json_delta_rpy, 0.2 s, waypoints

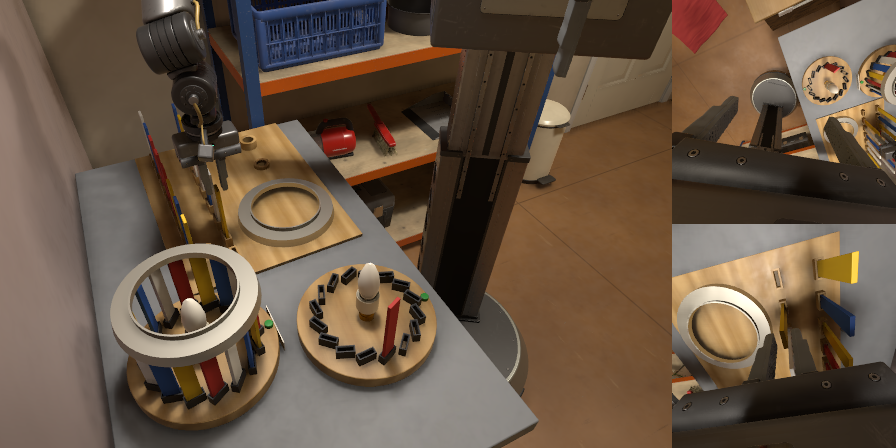R 247 -559 166, 0 0 -100, 58 -81 0, 20. L 457 -1 546, 0 0 -100, 0 -100 0, 110. Base. Camera 954 -221 759, -72 -10 -68, -14 99 0

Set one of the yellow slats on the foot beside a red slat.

{"right": {"position": {"x": -0.2, "y": -0.6, "z": -19.0}, "rotation": {"roll": 0.0, "pitch": -0.1, "yaw": 0.0}}, "left": {"position": {"x": 0.3, "y": -0.1, "z": -0.1}}}
